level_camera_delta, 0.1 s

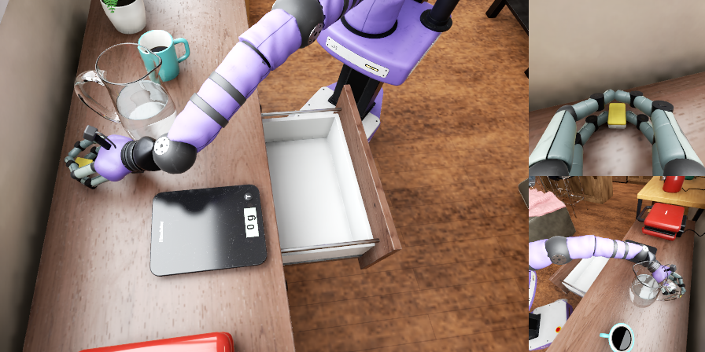R -366 592 326, -90 41 14, 16 0 99, 0, tips 19 -9 142, 18 5 141, -18 18 146, -18 -18 146. Camera 1401, 4 89 45, 100 -4 0

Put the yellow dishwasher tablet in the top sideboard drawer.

R505490497500500500501t500505498i500492497m500478491r500522491
